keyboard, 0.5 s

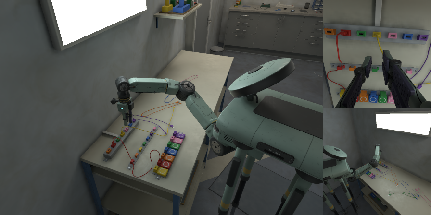R -208 796 998, 0 100 0, 33 0 94, 23. Base. Camera 1810, 0 57 82, 100 1 0

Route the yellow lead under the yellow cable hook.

> d71 f38 s8 q20 x2
